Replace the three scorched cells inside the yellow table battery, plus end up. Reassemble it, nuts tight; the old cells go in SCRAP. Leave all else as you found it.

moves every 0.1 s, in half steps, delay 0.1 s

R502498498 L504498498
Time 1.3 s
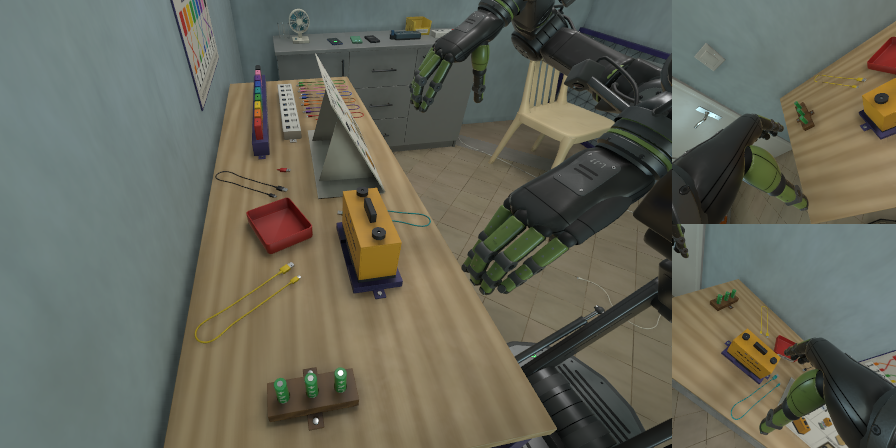C542 R550560400500600500405500470096t515488623i521606624m504606625r487607622l472604602e615546461 L551573316501600500595500530096t515512623i521394624m504394625r487393622l472396602e602537252

B500497499
B501490497
B502481495
R501500506 B503471492
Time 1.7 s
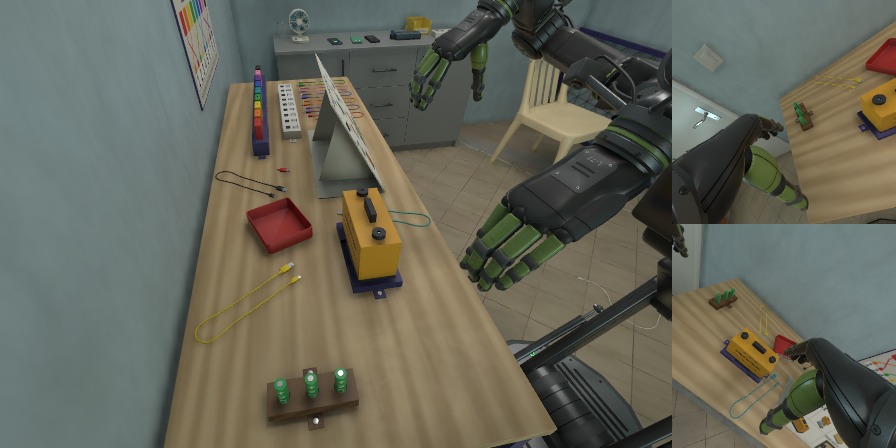C542 R549560404500600500404500471096t515488623i521606624m504606625r487607622l472604602e614546466 L549573319500600500596500529096t515512623i521394624m504394625r487393622l472396602e600537256

L499498508 B504463490
B505455488
B506450486
B506445485
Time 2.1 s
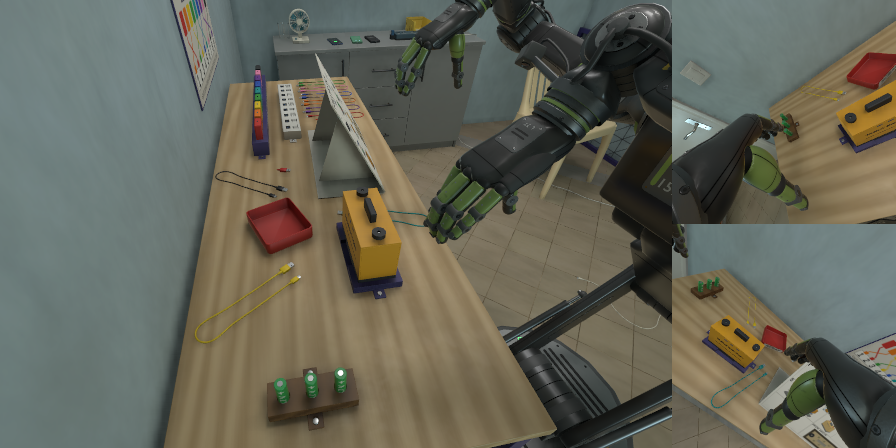C542 R544560426500600500403500474096t515488623i521606624m504606625r487607622l472604602e611546484 L541573341501600500597499526096t515512623i521394624m504394625r487393622l472396602e590537276

B506444485
L504498498 B506442485
B506444485
B505448485
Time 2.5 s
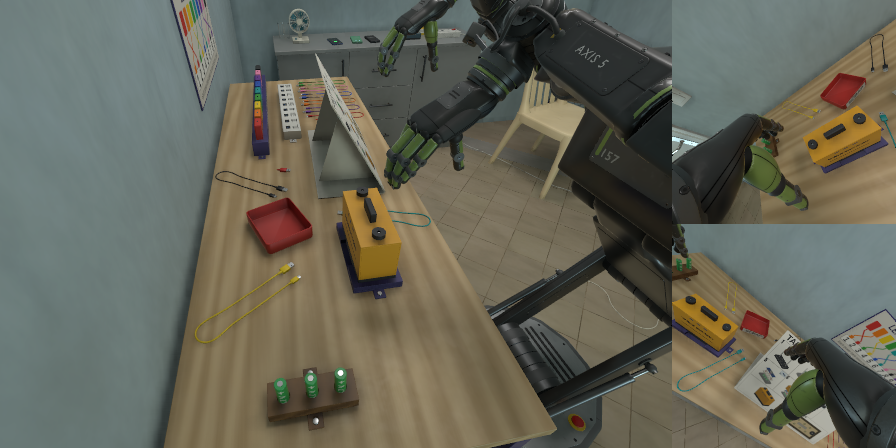C542 R538560454500600500402500478096t515488623i521606624m504606625r487607622l472604602e608546509 L531573370501600499598500522096t515512623i521394624m504394625r487393622l472396602e578537302

B505452486
B504458488
B504466491
B503474493
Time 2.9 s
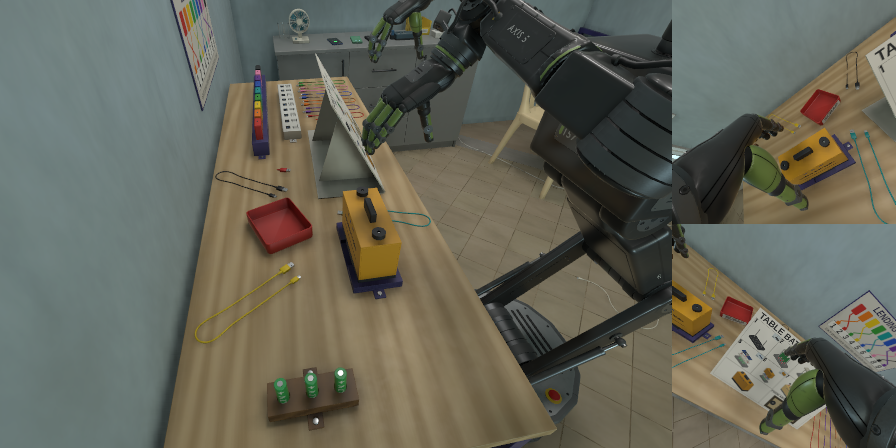C542 R536560476500600500402500482096t515488623i521606624m504606625r487607622l472604602e607545528 L526573392501600499598500518096t515512623i521394624m504394625r487393622l472396602e569537322

B502484496
hold
hold
hold
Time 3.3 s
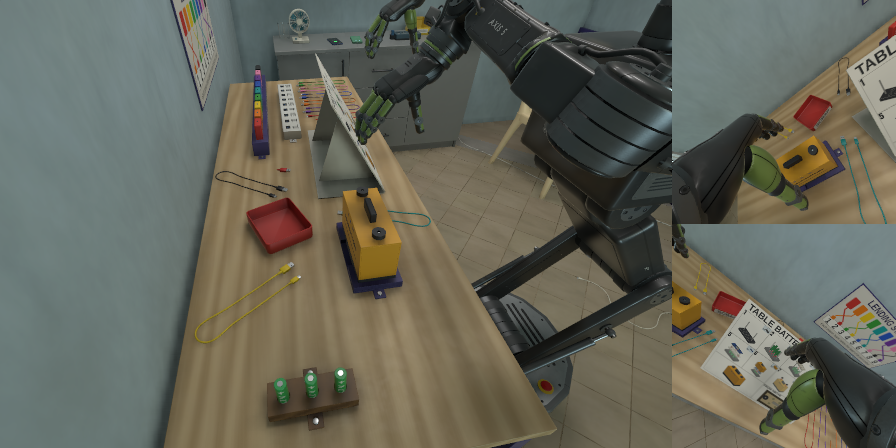C542 R535560481500600500402500483096t515488623i521606624m504606625r487607622l472604602e607545532 L524573397501600499599499517096t515512623i521394624m504394625r487393622l472396602e567537326

hold
hold
hold
hold
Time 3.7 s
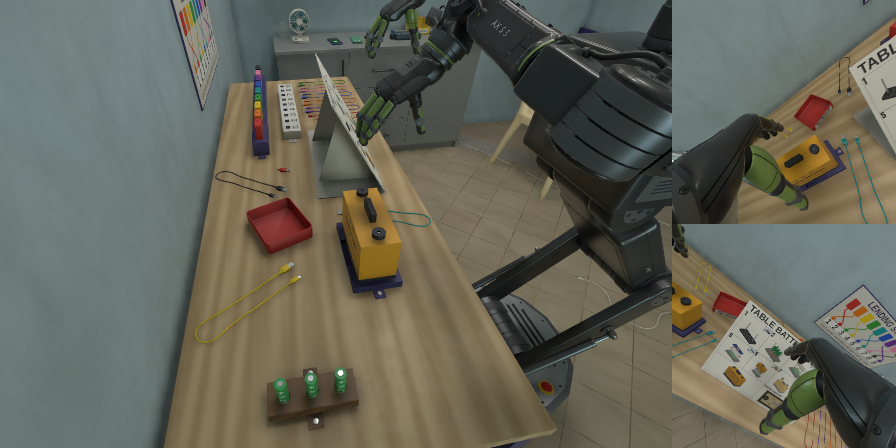C542 R535560480500600500402500483096t515488623i521606624m504606625r487607622l472604602e607546532 L524573397501600499598499517096t515512623i521394624m504394625r487393622l472396602e567537327

hold
hold
hold
R502498500 L502498500i501500500r500508501l500501501
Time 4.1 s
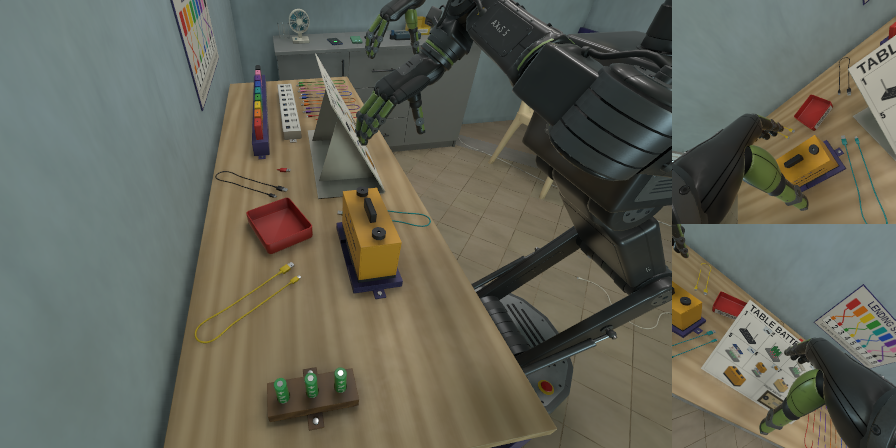C542 R535560480500600500402500483096t515488623i521606624m504606625r487607622l472604602e607546532 L524573396501600500598500517096t515512623i521394624m504394625r487393622l472396602e567537326

Li502500500m501500500r500538496l502520507
Li502500500m502500500r502562471l505552498
Lr502552450l507561471
Lr503524452l505539452
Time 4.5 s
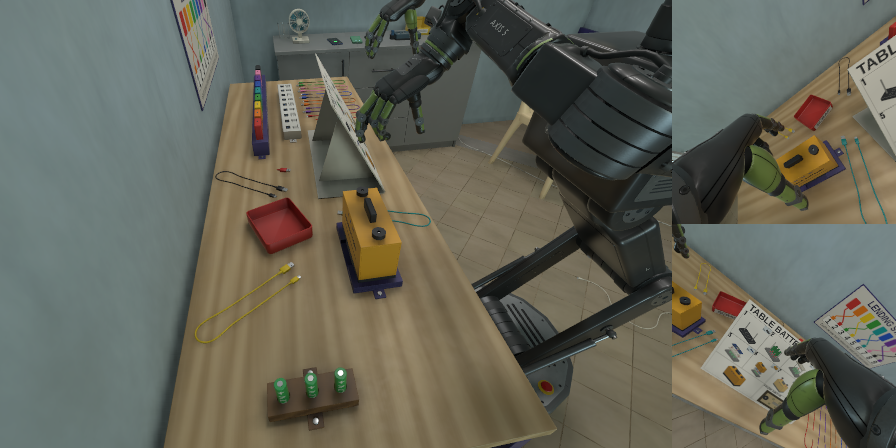C542 R535560480500600500402500483096t515488623i521606624m504606625r487607622l472604602e607546532 L524573397501600499598499517096t515512623i523394624m506394625r489456592l477450598e567537327

Ll502512465
Ll500499484
hold
Ll500499497
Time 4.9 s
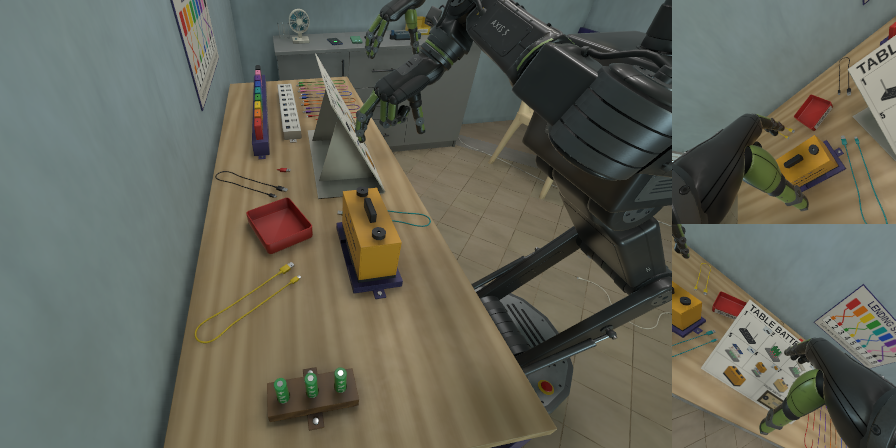C542 R535560480500600500402500483096t515488623i521606624m504606625r487607622l472604602e607546532 L524573396501600499598500517096t515512623i523394624m506394625r490460566l478461561e567537327

Ri501500500r500492501l500499501
Ri502500500m501500500r500462496l502480507
Rm502500500r502438471l505448498
Rm502500500r502448450l507439471
Ri501500500r503476452l505461452
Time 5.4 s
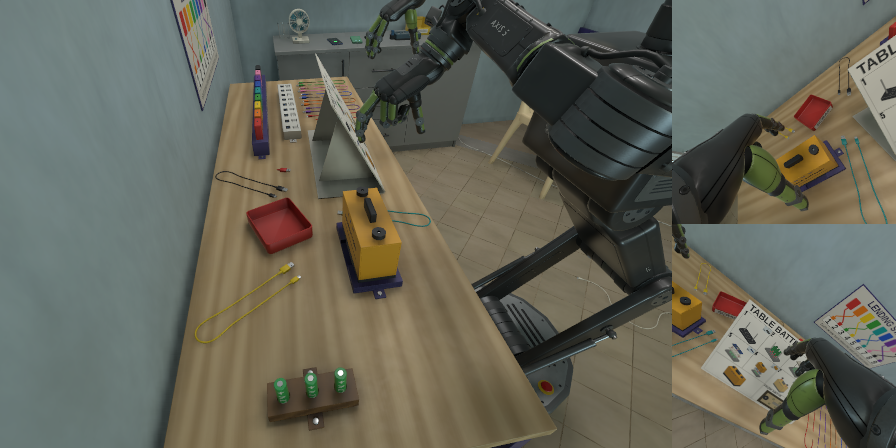C542 R535560480500600500402500483096t515488623i523605624m505606625r488551604l475563606e607546532 L524573396501600499598500517096t515512623i523394624m506394625r490460566l478461560e567537327

Rl502488465
Rl500501484
hold
Rl500501497
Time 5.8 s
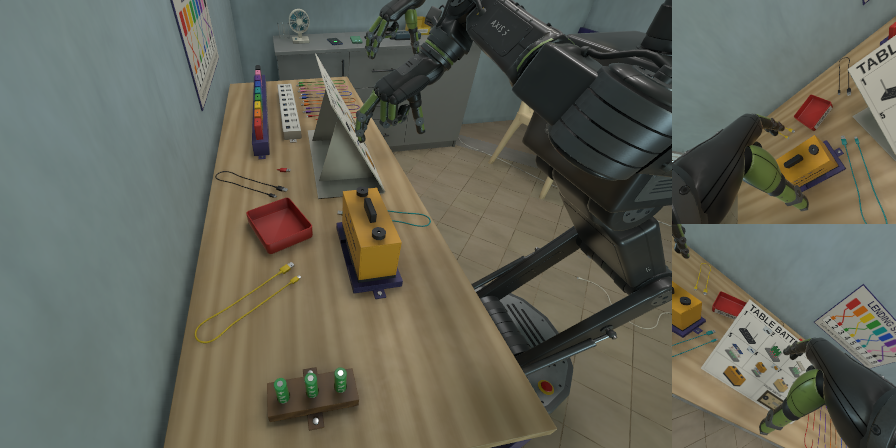C542 R535560480500600500402500483096t515488623i524605624m506606625r490540567l479539562e607546532 L524573396501600499598500517096t515512623i523394624m506394625r490460566l478461560e567537327

hold
R502498498498500500500
R502500498
R502502498498500500500e504504502
R502502498496500498500e504504502
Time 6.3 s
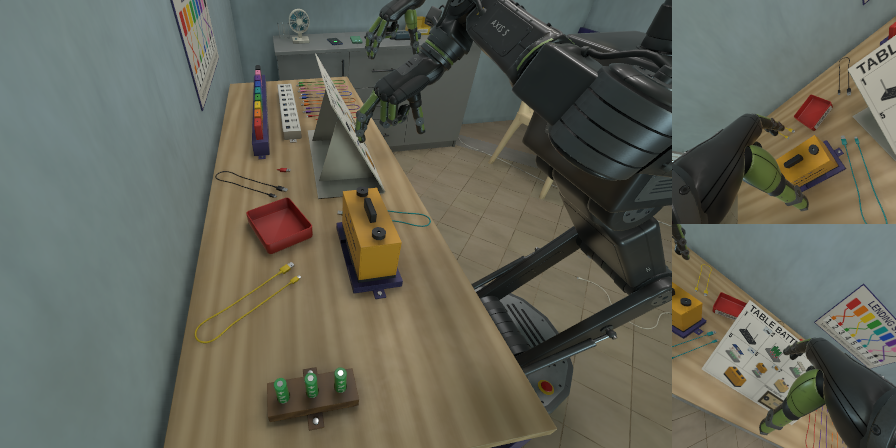C542 R535561480500600499402500483096t515488623i524605624m506606625r490540566l478539560e607547532 L524573396501600499598500517096t515512623i523394624m506394625r490460566l478461560e567537327

R502502498496500498500e500510502
R502506498494500499500e498518502
R500506496494500501500e500516502
R499506494494500501500e498518502
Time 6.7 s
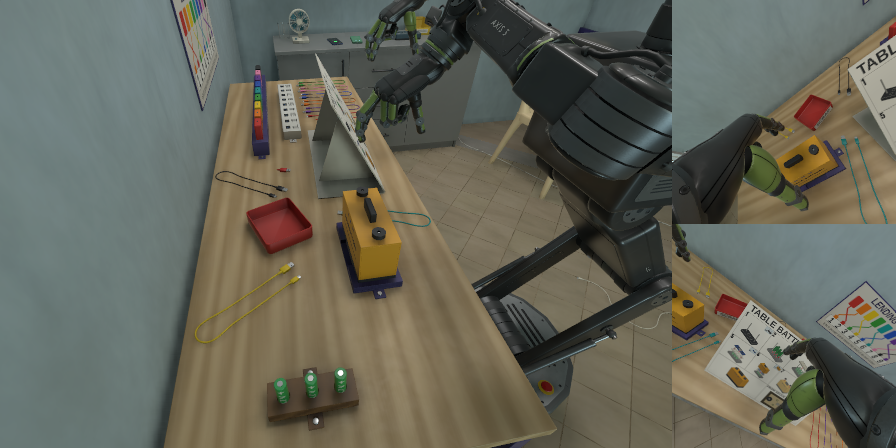C542 R535562480501600495402500482096t515488623i524605624m506606625r490540566l478539560e607548533 L524573396501600499598500517096t515512623i523394624m506394625r490460566l478461560e567537327

R499508494494498499500e498516502
R499508492492498499500e498516502
R497506488490498499500
R497508484490496499500
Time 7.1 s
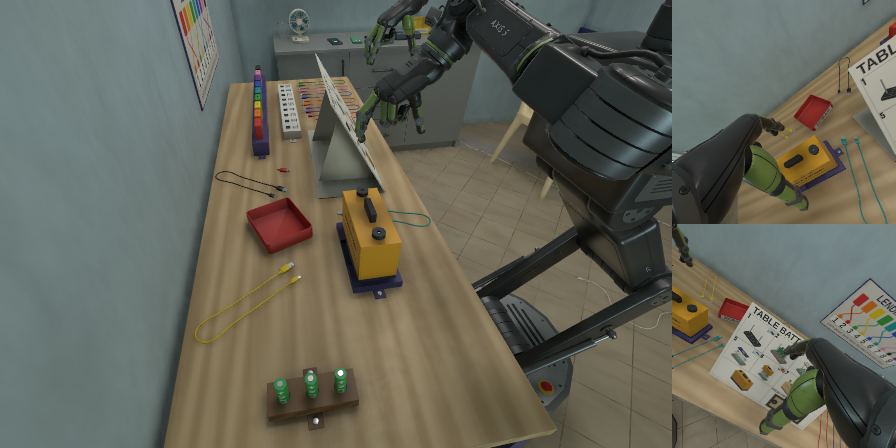C542 R534564478502599489402500481096t515488623i524605624m506606625r490540566l478539560e607553533 L524573396501600499598499517096t515512623i523394624m506394625r490460566l478461560e567537327

R496508482492496499500e490514499
R496506480492496499500e484524497
R496508476492494499500e482520498
R496506474492494499500e488514497
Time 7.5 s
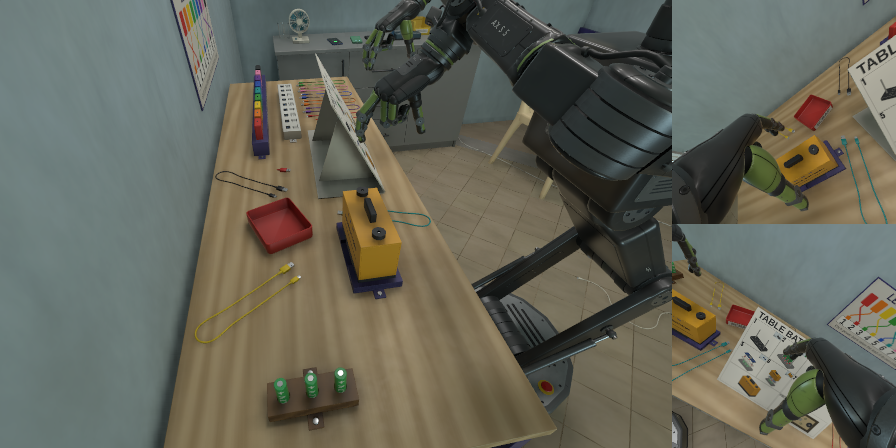C542 R533567474503598483403499478096t515488623i524605624m506606625r490540566l478539560e604556533 L524573396501600499598500517096t515512623i523394624m506394625r490460566l478461560e567537327

R495506470492492499500e484508495 Le500498502
R493504468492492499500e482504496 Le500500502
R493502467494492499500e482502496 Le500500502
R495502466496490498500e481500494 Le502500502
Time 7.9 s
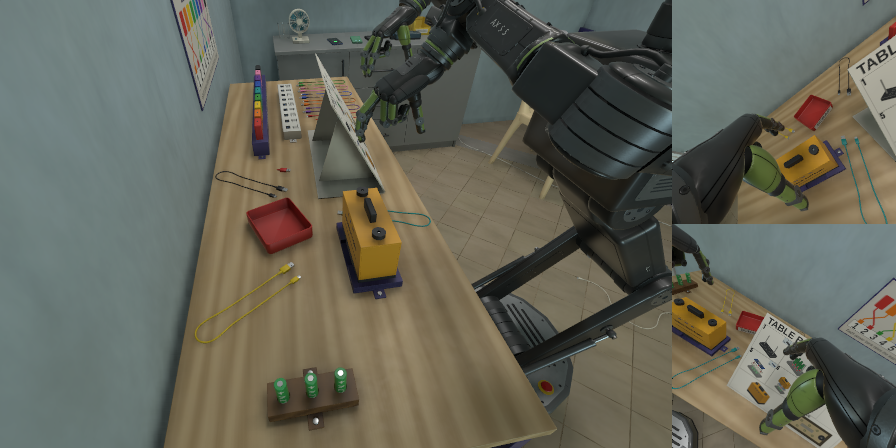C542 R531568468506597478404499472096t515488623i524605624m506606625r490540566l478539560e600558532 L524573397501600499598500517096t515512623i523394624m506394625r490460566l478461560e567537326

R497500466496490500500e481498494
R497498464496490500500e481498492
R497500464498492500500e481490494 Le500496502
R497500466500492500500e483488491
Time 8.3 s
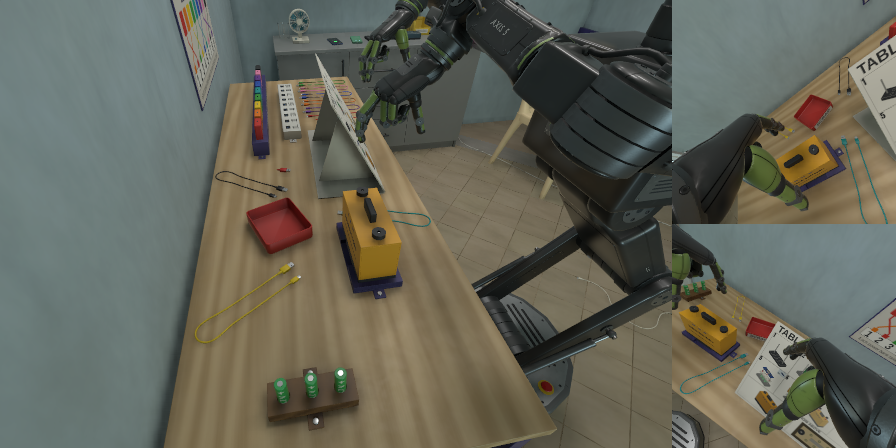C542 R530569460508597476406499465096t515488623i524605624m506606625r490540566l478539560e595557530 L524573396501600499598500517096t515512623i523394624m506394625r490460566l478461560e567536326

R499496468500492500500e485486491
R499496472502492500500e487482493
R500496476504494502500e487476491
R500496478504494502500e489478493
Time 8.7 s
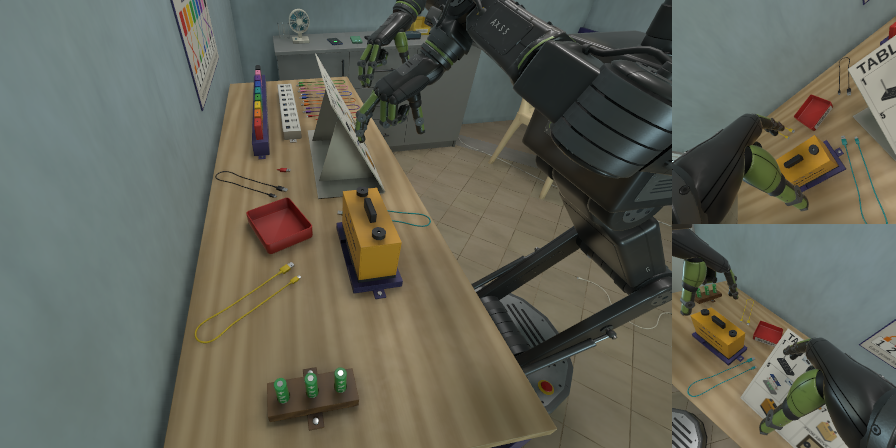C542 R529568454509597478409499459096t515488623i524605624m506606625r490540566l478539560e592553529 L524573396501600499598500517096t515512623i523394624m506394625r490460566l478461560e568536326

R500494480504496500500e489476493
R501494484504496500500e493476495
R501494486506498501500e498474496
R499496492506498501500e500476496
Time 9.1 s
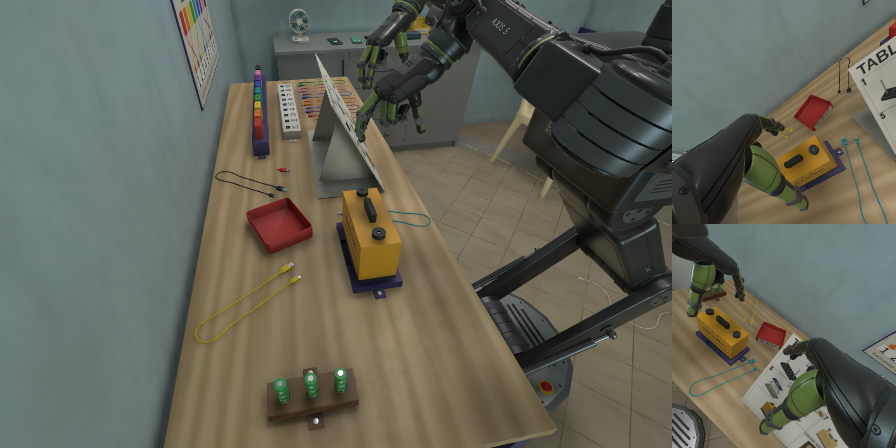C542 R528568451510598482410501456096t515488623i524605624m506606625r490540566l478539560e590547527 L524573396501600499598500517096t515512623i523394624m506394625r490460566l478461560e568536327

R499494494506500501500e500476496
R500494496504500502500e504478498
R500494498504500502500e504480498
R500494502506502501500e506478497
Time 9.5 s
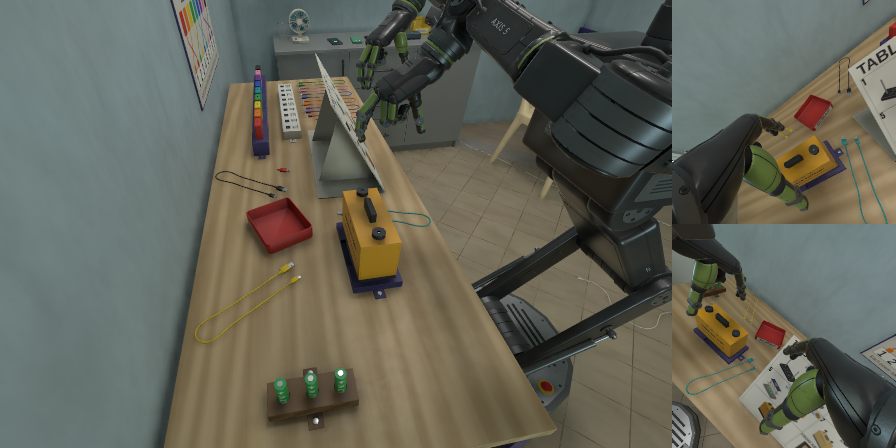C542 R528567451508599486410502456096t515488623i524605624m506606625r490540566l478539560e591542526 L524573396501600499598500517096t515512623i523394624m506394625r490460566l478461560e568536327

R502494502506502501500e508480499
R502494502504502502500e508484499
R500496504504502502500e508484499
R500496504e506488499
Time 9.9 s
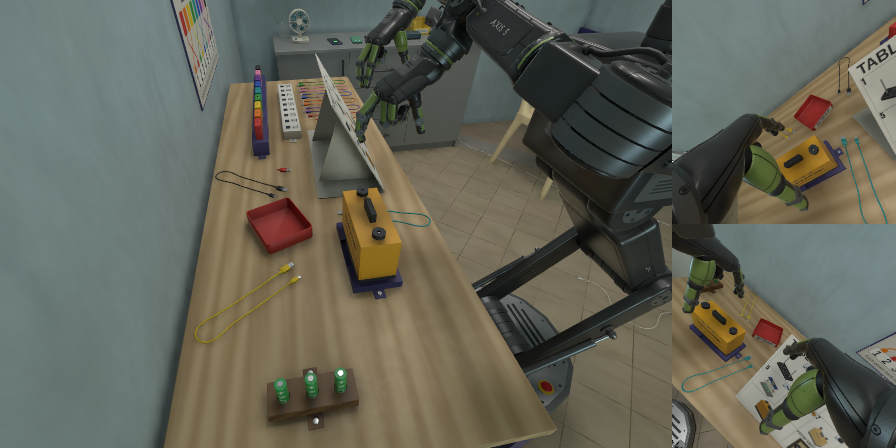C542 R527566452507599490409502458096t515488623i524605624m506606625r490540566l478539560e592538526 L524573396501600499598499517096t515512623i523394624m506394625r490460566l478461560e568536327

R500496504502502502500e506494501
R502496502502502502500e504494500
R502496502e504494500
hold
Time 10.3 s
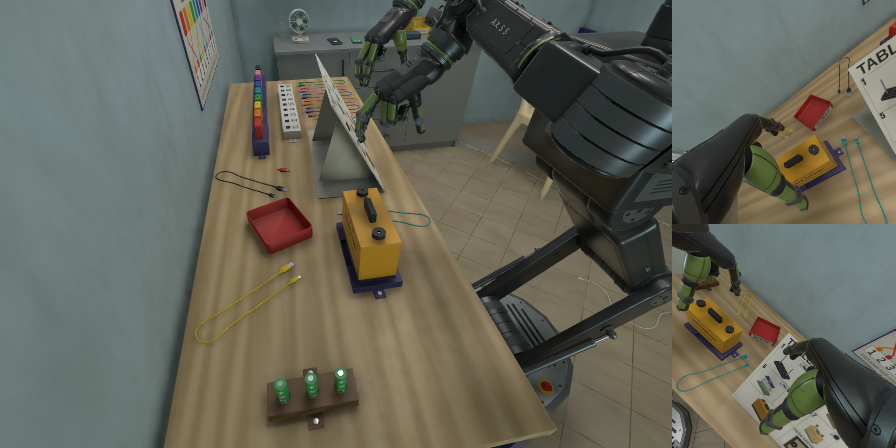C542 R527566453506599491409502459096t515488623i524605624m506606625r490540566l478539560e593537526 L524573397501600499598499517096t515512623i523394624m506394625r490460566l478461560e568536327

hold
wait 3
R506494497
hold
hold
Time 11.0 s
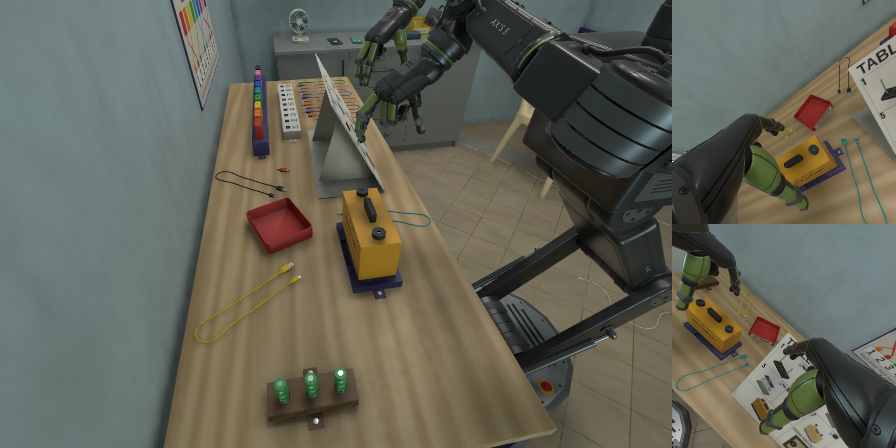C542 R527566453506599492409502459096t515488623i524605624m506606625r490540566l478539560e593536526 L524573396501600499598499517096t515512623i523394624m506394625r490460566l478461560e568536327

hold
R499502486500498500500t500508501i500489501m500492500 L501502492502494502500t500492501i500511501m500508500
R496506474500494498500t500512501i500485501m500488500e481498492 L501508486502488502500t500488501i500515501m500512500
R492510461498492498500t500514501i500487500m500488500 L500514478504480504500t500486501i501513500m500512500
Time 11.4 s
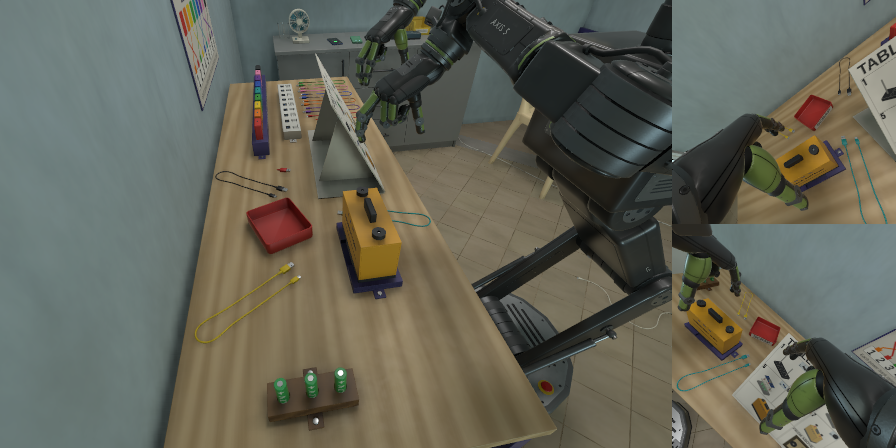C542 R527566453506599491409502459096t515490624i524602625m506604625r490540566l478539560e593536526 L524574396500600500598500519096t515510624i523398625m506396625r490460566l478461560e568536326

R487514451496488498500t500512500i500489500m500488500 L500516474505474506500t500488500i501511500m500512500e503500490
R485518441494486499500t500513500i500488500m500488500 L499520468505468506500t500487500i500512500m500512500e505490491
R484522433494484497500t500513500i500488500m500488500 L499524464507464507500t500487500i500512500m500512500e503498492
R483526427494482497500t500512500i500489500m500488500 L499526462509460507500t500488500i500511500m500512500e503500490
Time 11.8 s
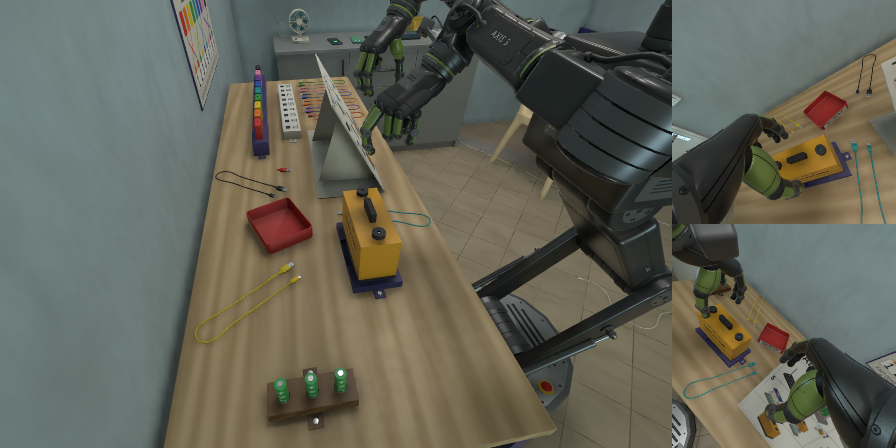C542 R524570441510599489414503450059t515509624i524581625m506585625r490540566l478539560e584531519 L523578390496600503592503540059t515491624i524419625m506415625r490460566l478461560e568536323

R481528421492480497500t500510500i500495500m500489500 L498528460509458507500t500490500i500505500m500511500e505490493
R479532420492482497500t500502500i500496500m500495500 L496528458507458507500t500498500i500504500m500505500e504494496
R479534422492482497500t500502500m500497500 L496528458507458507500t500498500m500503500e504496496
R479536424492482497500t500502500i500497500m500498500 L498528460507458509500t500498500i500503500m500502500e504492498
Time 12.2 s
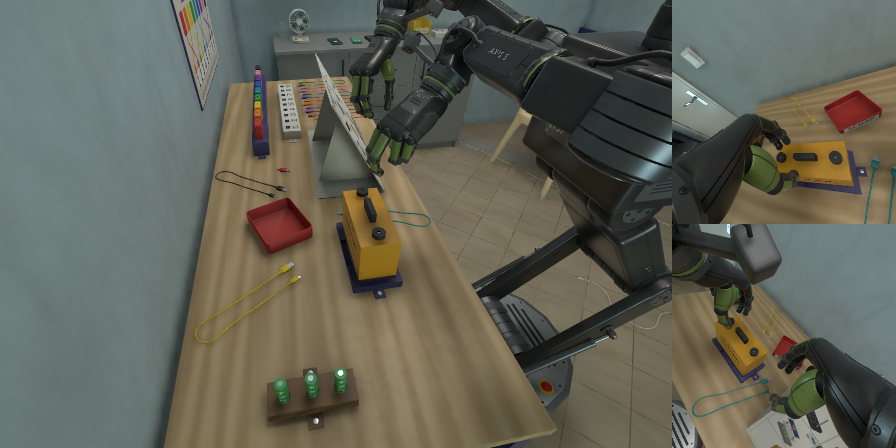C542 R519577424515598486422503438040t515519624i524573625m506574625r490540566l478539560e572529509 L522585382488599507575504566039t515481624i524427625m506426625r490460566l478461560e569535322

R481538423492482497500t501511498i499494499m500494498r500501498l501500498 L498528460507458509500t501488498i499506499m500506498r500500498l501500498e504486500
R481540425492482499500t500504499i500498499m500498499r500501499l501500500 L498528460509458507500t500496499i500502499m500502499r500500499l501500500e502490502
R482544431494482499500t500498500i500502500m500501500 L498528460509458507500t500502500i500498500m501499500e500502498
R485544445496486498500r500500501 L499526462507460507500r500500501
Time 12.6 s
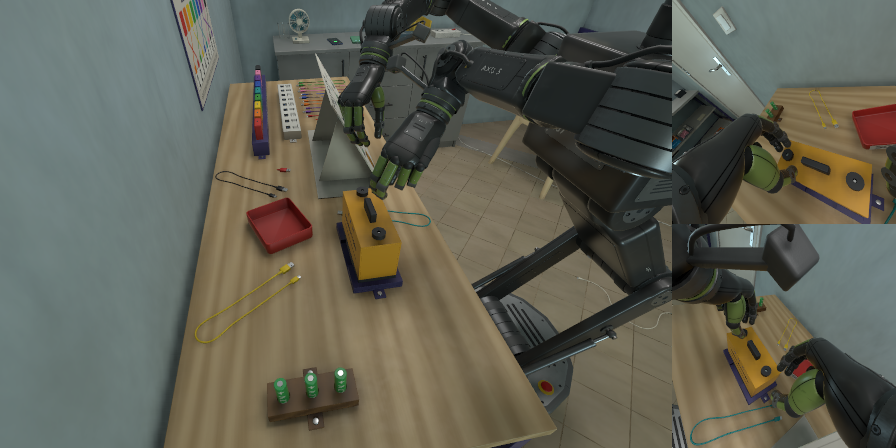C542 R516585410519597484431502428028t516526623i523568625m506570624r490540565l479539559e563531500 L521590374481598508554504584027t516473623i523431625m506430624r490460565l479461559e570533321

R490542457496490498500 L499526464507462507500m500498501
R493536468496494500500 L497522470507468505500
R496530478496496500500 L500518474504474504500
R499520488 L502512480502480504500
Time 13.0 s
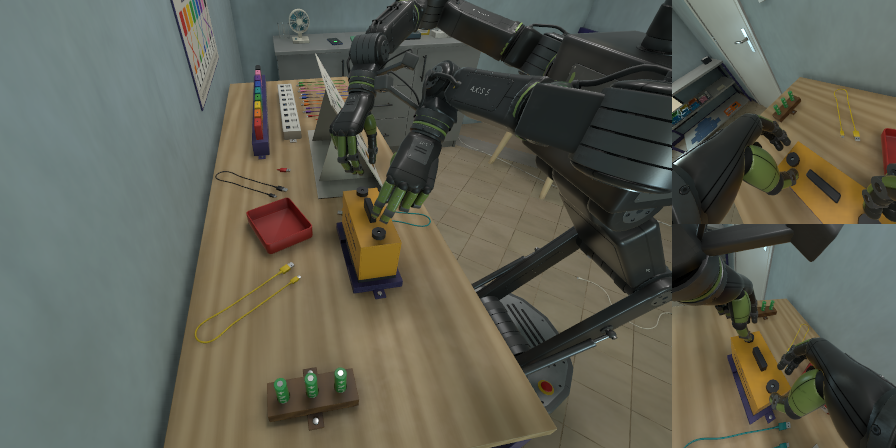C542 R513595400523596483437501422036t515521624i523572625m506572625r490540566l479539560e555537493 L520596367474596506528501596036t515479624i524428625m506428625r490460566l479461560e569537320

R501514494 L501508486502486504500
R504506498500500500500 L501502494502492502500
L502500498
hold
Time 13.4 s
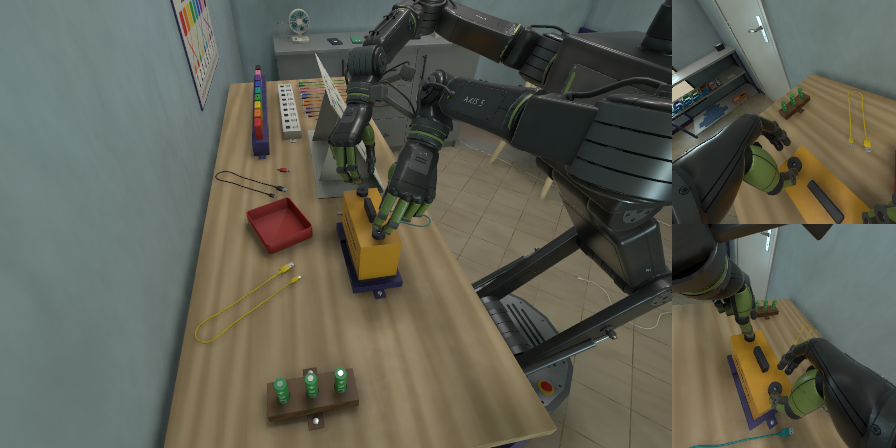C542 R513599398523596482438500421036t515521624i523572625m506572625r490540566l479539560e554539491 L519598364471596505517500599036t515479624i524428625m506428625r490460566l479461560e569539319

hold
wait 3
L504496498
hold
R502498498 L504496498
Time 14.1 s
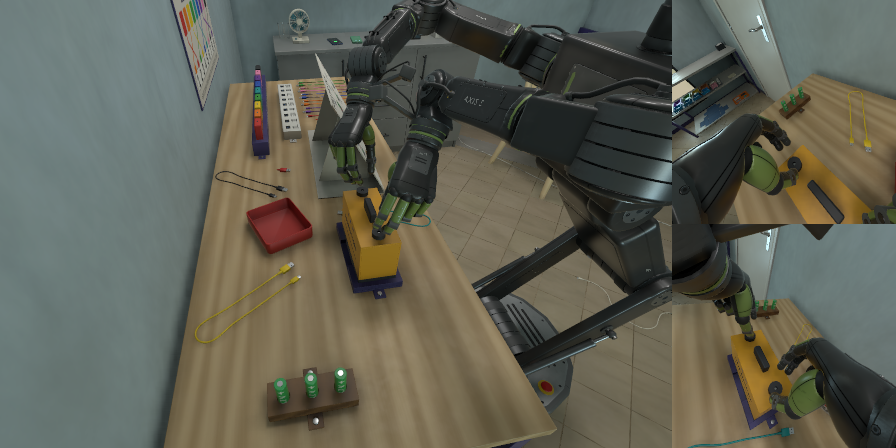C542 R513598398523596482438500421036t515521624i523572625m506572625r490540566l479539560e554539491 L519598364471596505517500598036t515479624i524428625m506427625r490460566l479461560e569539319

hold
hold
R502500500500506500500 L500498500500530500500
R500500502500516500500 L498500498500562500500e527488447
R502502502500528500500 L499502494500588502500
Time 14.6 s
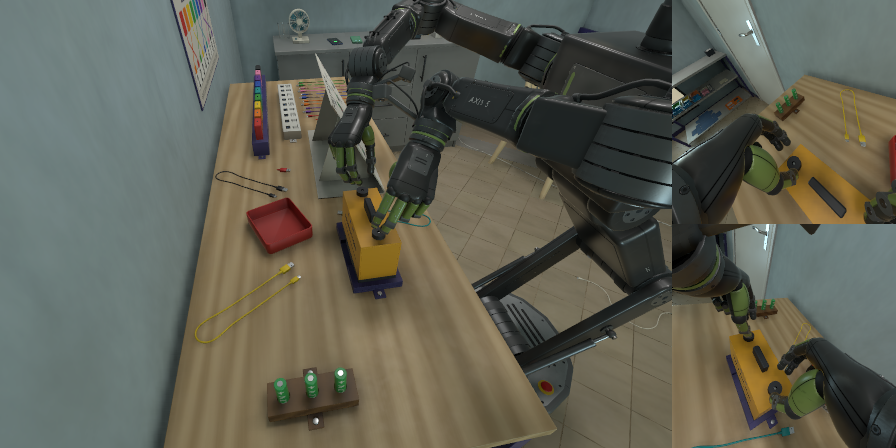C542 R512599398522596481434500425036t515521624i523572625m506572625r490540566l479539560e554538492 L519599364473596511538500592036t515479624i524428625m506428625r490460566l479461560e572538314

R506504497500538500500 L499502494500602502500
R506508497502546500500 L501504494500600500500e560514408
R506508499502550498500e508452477 L499506494500590500500
R506508501502554498500e499490488 L498506496500582502500
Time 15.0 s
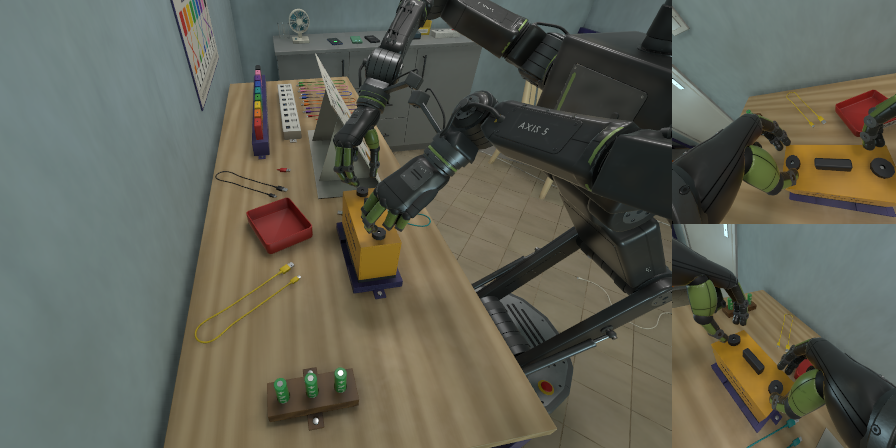C542 R512600398516596476416500445036t515521624i523572625m506572625r490540566l479539560e556530490 L519600364485596525586500552036t515479624i524428625m506427625r490460566l479461560e581539299

R504510504502562498500e486528495 L496506498500576502500
R504510504502570500500e477544490 L498508498502572500500e531510469
R504506502502582500500e473526464 L498508498502570500500e520504480
R506510499502594500500 L498508498502566500500
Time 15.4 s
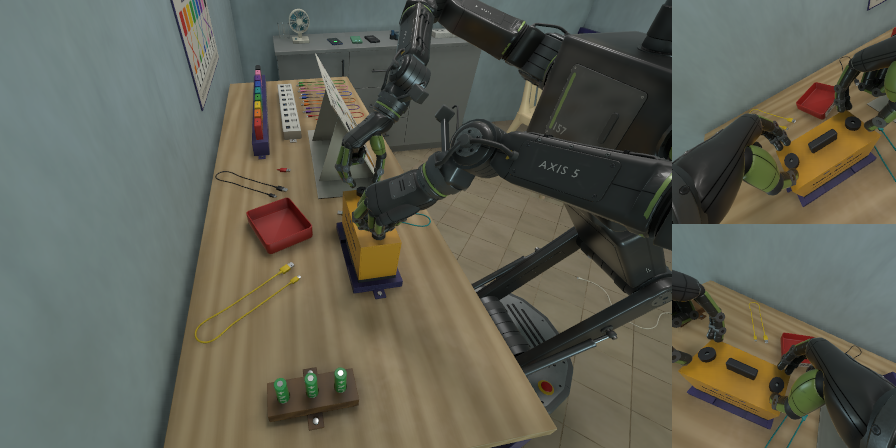C542 R513602398504596472401501490036t515521624i523572625m506572625r490540566l479539560e555532488 L519602364501596529600499498036t515479624i524428625m506427625r490460566l479461560e589542289

R508512495502604500500e468490396 L496508498502560502500
R508514495502610498500e471496378 L496510498500552502500
R508514495504604498500e477508382 L500512500500542502500
R508514497504590498500e485516397 L500512504500530500500
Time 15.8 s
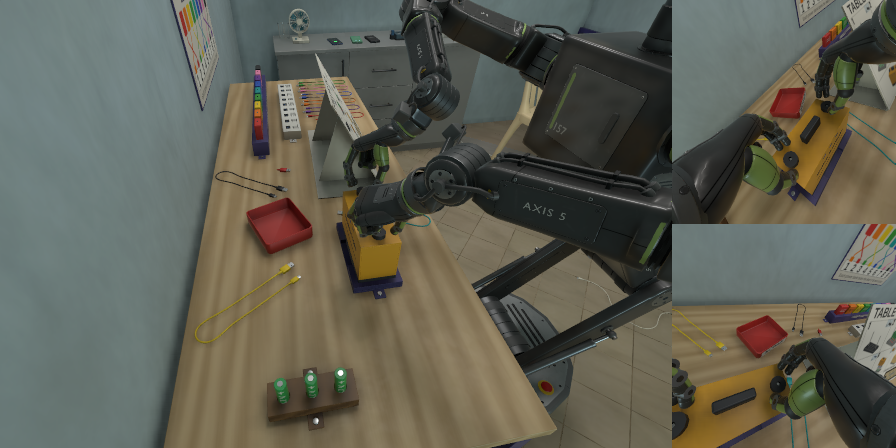C542 R513605398482595476421501562036t515521624i523572625m506572625r490540566l479539560e548532469 L518604363512596527591500458036t515479624i524428625m506427625r490460566l479461560e590546288

R506510499502564498500 L502510504500518500500
R504504502502530500500 L502502504
hold
R504498504500500500500
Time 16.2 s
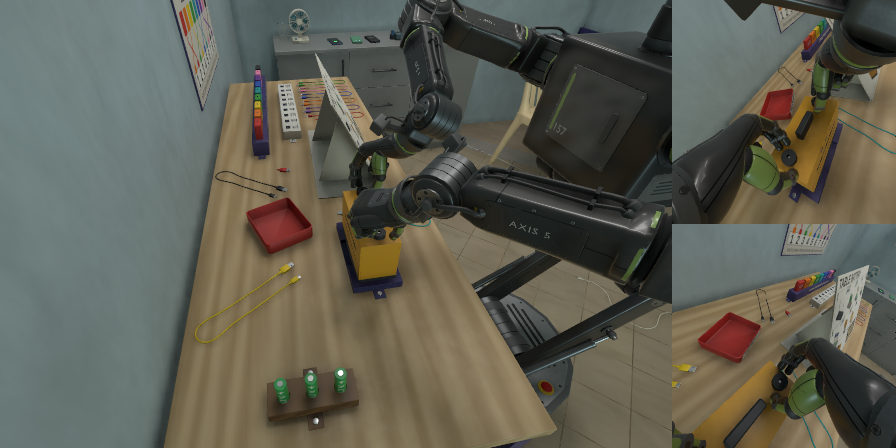C542 R513607398475596485449500586036t515521624i523572625m506572625r490540566l479539560e546535454 L519606363515596525585500448036t515479624i524428625m506427625r490460566l479461560e588550288

R502498502
hold
hold
hold
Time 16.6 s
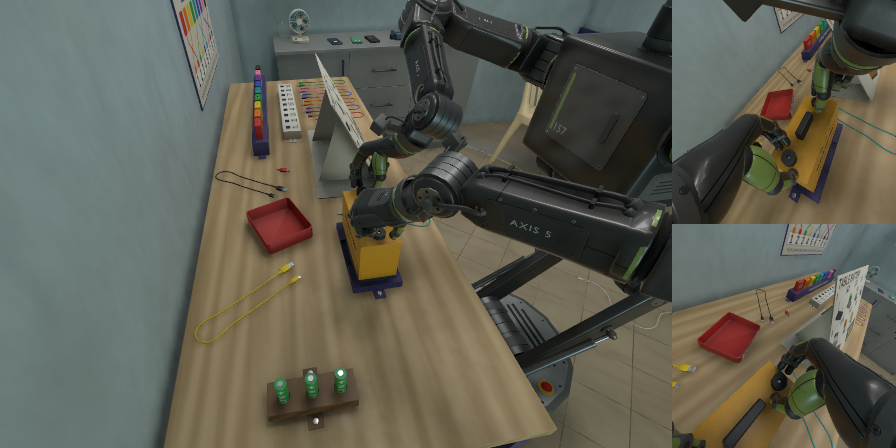C542 R513607397475596485449500586036t515521624i523572625m506572625r490540566l479539560e546535454 L519606363515596525585500448036t515479624i524428625m506427625r490460566l479461560e588550288

hold
R501498506 L502498504
hold
hold
hold
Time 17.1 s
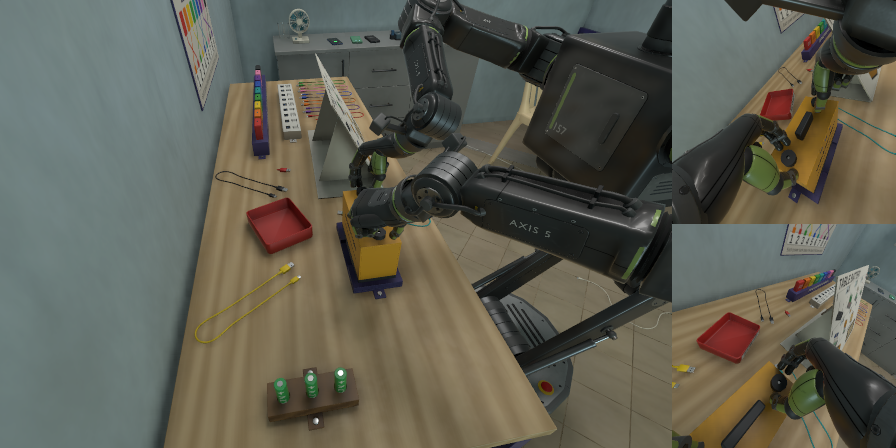C542 R513607398475596485449500586036t515521624i523572625m506572625r490540566l479539560e546535454 L519606364515596525585500448036t515479624i524428625m506427625r490460566l479461560e588550288

R502502502t500506500i500495500m500495500 L500504504t500495500i500505500m500506500
R500504502t500505500i500498500m500499500 L499510506i500510500m500510500
R500504502500498500500t501520495i499491498m500492497r500500498l500500498 L500508504i500504500m500505500
R500500502500496500500t500503500i500496500m500496500r499500500l500499500 Lt500496500i500505500m500505500
R502498502500492500500t500497501m500502501
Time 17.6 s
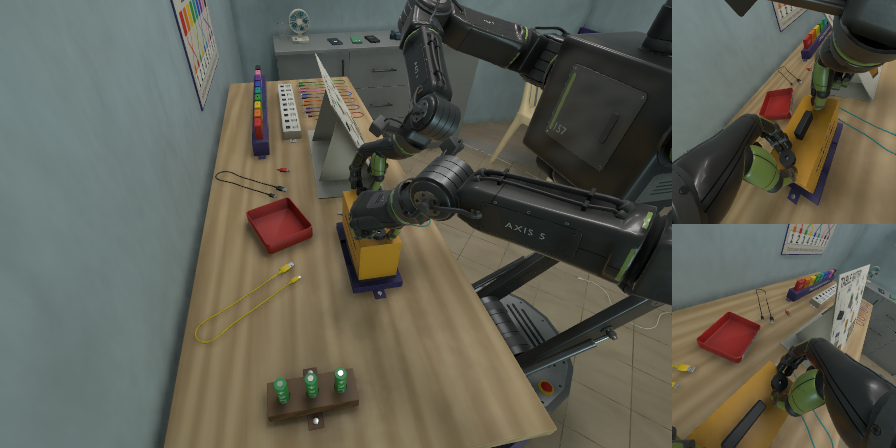C542 R513608398475596485448500585024t515528623i523565624m506569624r490540565l479539559e546536454 L518608364515596525585500448024t515474624i524435625m506435625r490460566l479461560e588551289

R502498502500486500500t500501500i501502501m500500501r500500501l500500501 Lt500497500m500501500
R500500502498470500500t500506499i500500499m500499500r500500499l500501499 Lt500495499i500503499m500504498
R498500504498448500500m500498499r500500498 L502498502500496500500t501480494i498510497m500511496r500499498l500500498
R497500506498420500500t500507498i500498499m500496499l500500498e512492583 L502498502500492500500t503468487i497516494m499517492r500500497
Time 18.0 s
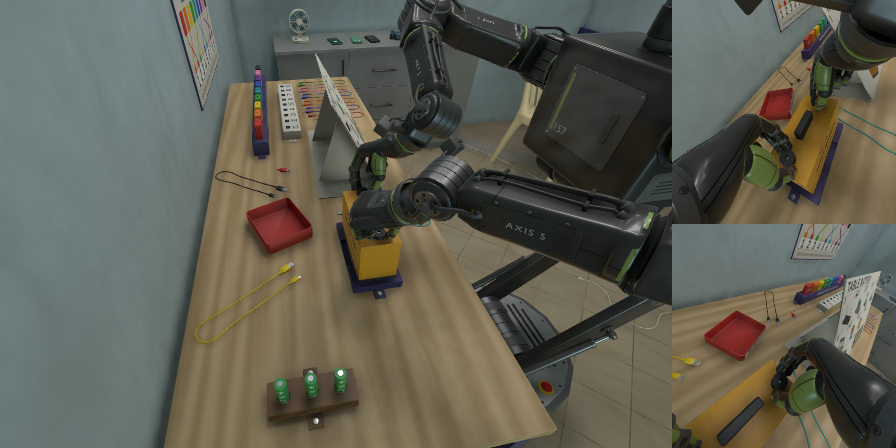C542 R513607398477596483438500579026t516527624i524566625m506570625r490540566l479539559e546535458 L518608364515596525585500448021t515472624i524437625m506436626r490460566l479461560e588551289

R497500506496404500500t500508498i500498500r500500498 L502498502500486500500t503472489i498514495m499515493r500500497l500500497
R499500506498432502500t499509498i500497500m500497500 Lt502475491i498512496m499514494r500500497
Rt498509498l501500499 Lt502478492i498511496m500513494r500500497l501500498
Rt498511497i499496499m500499500r500501499 L502498500500498500500t502481494i498509497m500511496r500500497l501499498
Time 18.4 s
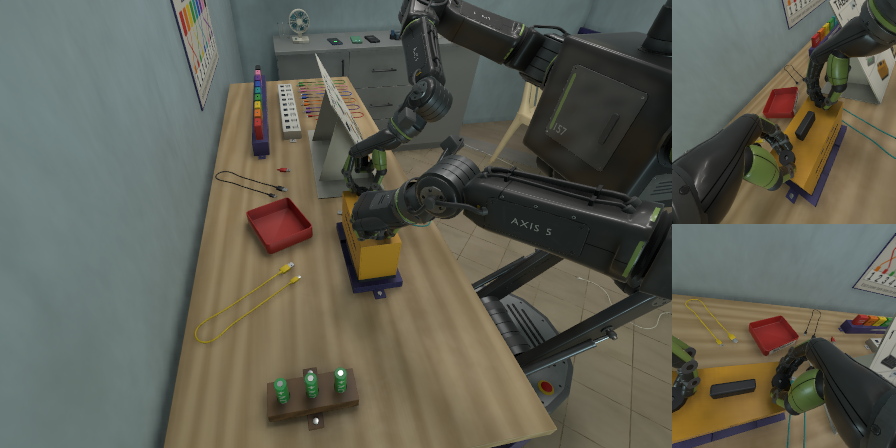C542 R513608398490596473406500534021t518529624i524564624m506565623r490540563l478539558e549535475 L518608364513596527589500454017t515470624i524438625m506437625r490460563l479460557e588550288

Rt498512497i499495499m500498500l500501499 Lt502483494i499508497m500509496r500500497l500499498
Rt499513497i499494499m500497500r500501499 L502498500t502486496i499507498m500508497r500500497l500500498
R502498502500500500500t499514496l500500499 L502498502l500500498
Rt499516495i499493498m500495499r500500499 Lm500509496r499499498l500499498
